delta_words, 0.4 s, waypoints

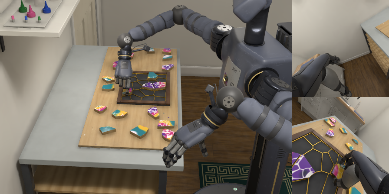R -75 990 1599, 0 100 0, -1 0 -100, 34, tips 15 13 124, 15 81 125, 6 43 71, -10 41 61, -22 40 55. L 125 788 904, 0 100 0, 98 0 20, 96, tips 15 12 123, 21 -106 124, 4 -106 125, -13 -107 122, -28 -104 102. Base. Camera 1867, 1 54 84, 100 -1 0

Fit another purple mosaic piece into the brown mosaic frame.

R left 25 up 19 near 30 cw 6 close 6t500505500i500495500m500500502r500499505l501499505 L right 0 tipaway 0 B500500500
